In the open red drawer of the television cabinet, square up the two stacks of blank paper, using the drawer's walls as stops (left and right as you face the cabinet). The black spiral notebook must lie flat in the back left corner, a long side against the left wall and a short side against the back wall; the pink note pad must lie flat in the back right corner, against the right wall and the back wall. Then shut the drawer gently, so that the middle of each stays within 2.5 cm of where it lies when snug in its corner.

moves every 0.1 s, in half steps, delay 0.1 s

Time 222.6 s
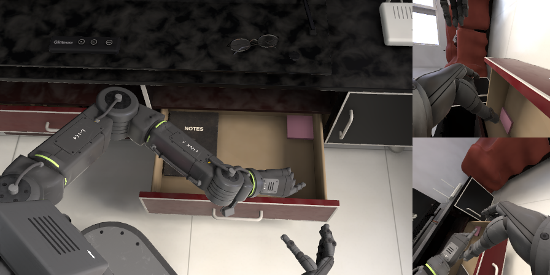C563 R542734310472507596594524526081t513490603i518589604m503590605r489590602l476588586e493756205 L534754346533576556407515534061t513511603i513411604m505463562r492466556l482467550e439715375

L474570398486508488500
L487578437493510490500
L495570472497508491500
L499550493500506494500
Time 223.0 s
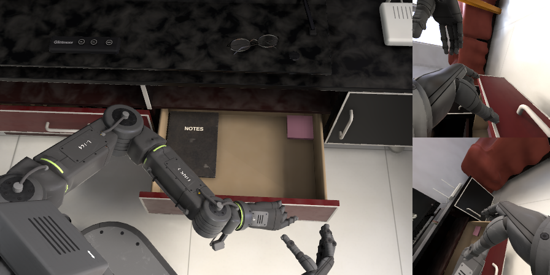C563 R542734310472507596594524526081t513490603i518589604m503590605r489590602l476588586e493756205 L530763329538579548409523534061t513511603i513411604m505463562r492466556l482467550e439725369

L500528500
hold
hold
hold
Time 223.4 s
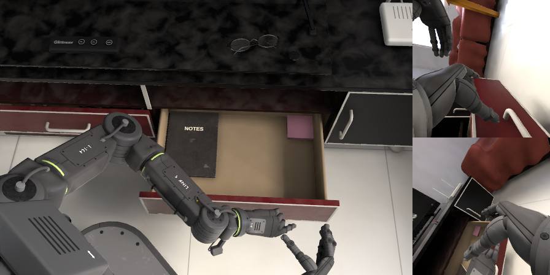C563 R542734310472507596594524526081t513490603i518589604m503590605r489590602l476588586e493756205 L530769328541578548410525536061t513511603i513411604m505463562r492466556l482467550e437729367

hold
L497504514499498499500e496494507
L495508527497496497500
L495510535
L498508535497498497500
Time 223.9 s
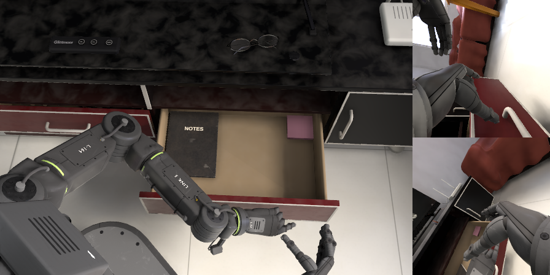C563 R542734310472507596594524526081t513490603i518589604m503590605r489590602l476588586e493756205 L530770329541578547410525536061t513511603i513411604m505463562r492466556l482467550e437729368

L499504540
L502502545
L503500561501498499500t497501500
L505498575
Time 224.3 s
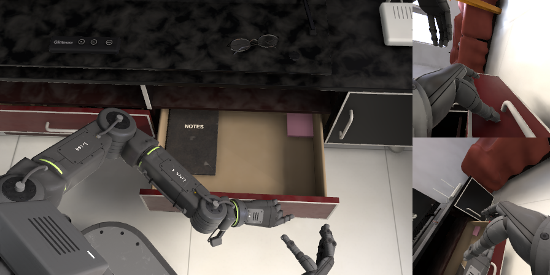C563 R542734310472507596594524526081t513490603i518589604m503590605r489590602l476588586e493756205 L529771335541578547410527534060t515510603i513411604m505463562r492466556l482467550e434728370

L506498593504498499500t496501499
L508498606
L507498615506500497500t494501499
L507496620e472466529
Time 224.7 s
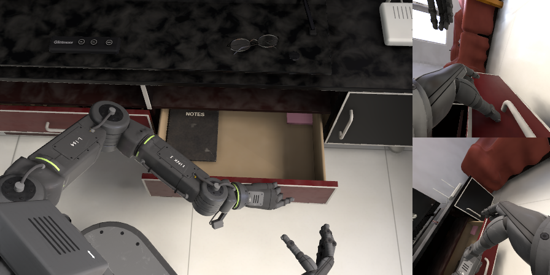C563 R542734310472507596594524526081t513490603i518589604m503590605r489590602l476588586e493756205 L530771347541578548410527534060t516510603i513411604m505463562r492466556l482467550e430725374

L507496623506500497500t493502499e477464528
L506496625506498497500
L504496623
L506496619504498499500t494501499
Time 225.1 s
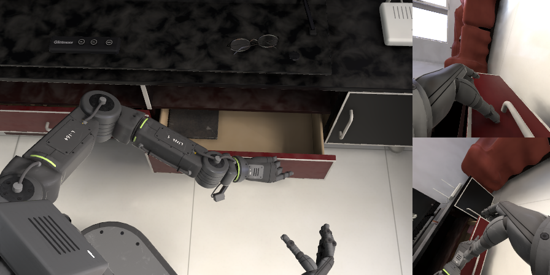C563 R542734310472507596594524526081t513490603i518589604m503590605r489590602l476588586e493756205 L532771365542576550410527534061t514511603i513411604m505463562r492466556l482467550e426720378

L505496609504500499500
L506496596504500499500
L504498579504500499500
L504498562
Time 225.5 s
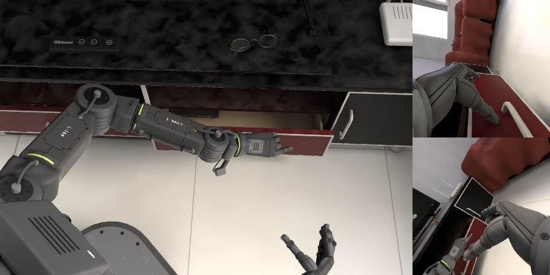C563 R542734310472507596594524526081t513490603i518589604m503590605r489590602l476588586e493756205 L533771382542575552410527534061t512511603i513411604m505463562r492466556l482467550e425717380

L502498545
L501498533t498500500
L499498525t503500501
L501498521
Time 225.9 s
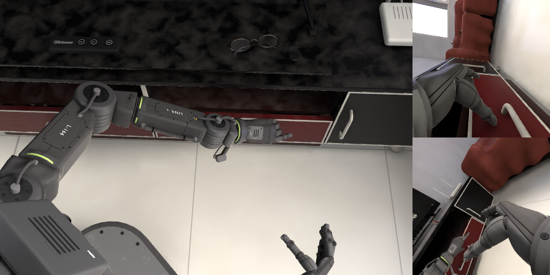C563 R542734310472507596594524526081t513490603i518589604m503590605r489590602l476588586e493756205 L533771390542574553410527534062t509511602i513411604m505463562r492466556l482467550e425716380

L500500517t501499500
hold
hold
Lt492500500
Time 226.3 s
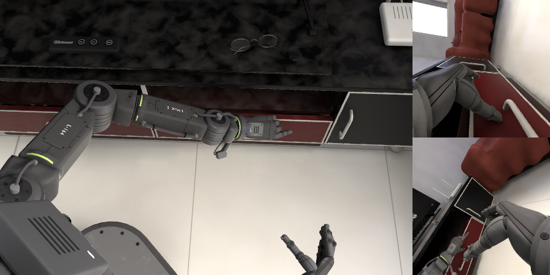C563 R542734310472507596594524526081t513490603i518589604m503590605r489590602l476588586e493756205 L533770392542574553410527533061t518510603i513411604m505463562r492466556l482467550e425715381

Lt491500500
Lt490500499
L499500501t489501499
L497498486t488501499
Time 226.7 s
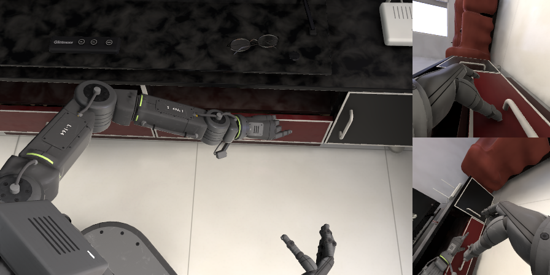C563 R542734310472507596594524526081t513490603i518589604m503590605r489590602l476588586e493756205 L533770393541574553410527533060t519510604i513411604m505463562r492466556l482467550e425715381

L497494465t489501499
L497484439t487501498
L496476418t493501499e499498501
L495466402t503500500e501494501
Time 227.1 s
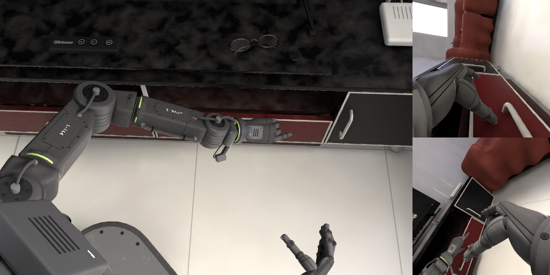C563 R542734310472507596594524526081t513490603i518589604m503590605r489590602l476588586e493756205 L533770389542574553410527533061t508510603i513411604m505463562r492466556l482467550e425716381

L492458397t507500501
L492452402
L493452412
L494458428
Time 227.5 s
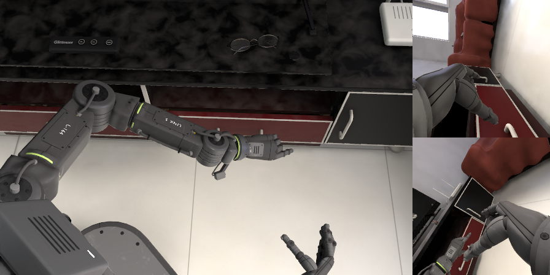C563 R542734310472507596594524526081t513490603i518589604m503590605r489590602l476588586e493755205 L532764374542574553410527534061t511511603i513411604m505463562r492466556l482467550e425715381

L496466443
L498476463
hold
hold
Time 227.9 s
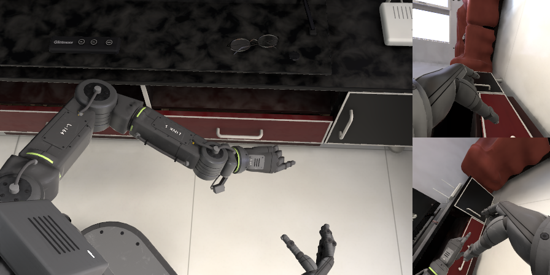C563 R542734310472507596594524526081t513490603i518589604m503590605r489590602l476588586e493755205 L531759364542574553410527534061t512511603i513411604m505463562r492466556l482467550e426714381

hold
hold
hold
hold
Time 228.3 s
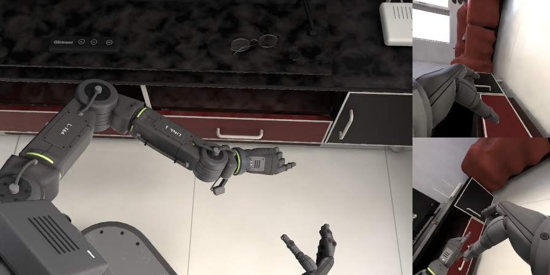C563 R542734310472507596594524526081t513490603i518589604m503590605r489590602l476588586e493755205 L531758363542574553410527534061t512511603i513411604m505463562r492466556l482467550e426714381

hold
hold
hold
hold
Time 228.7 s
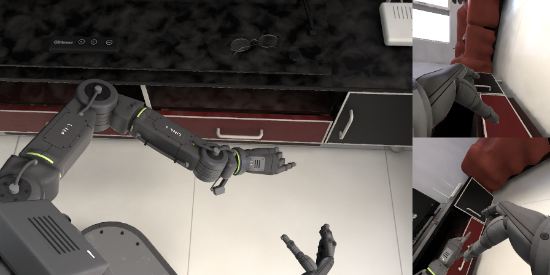C563 R542734310472507596594524526081t513490603i518589604m503590605r489590602l476588586e493755205 L531758363542574553410527534061t512511603i513411604m505463562r492466556l482467550e427714381

hold
hold
hold
hold
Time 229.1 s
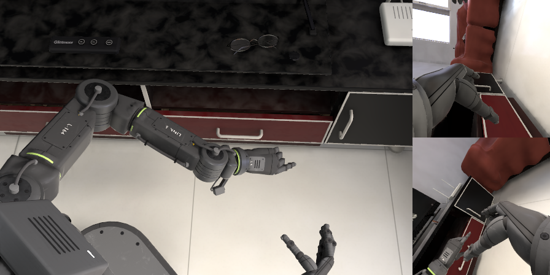C563 R542734310472507596594524526081t513490603i518589604m503590605r489590602l476588586e493755205 L531758363542574553410527534061t512511603i513411604m505463562r492466556l482467550e427714381

done
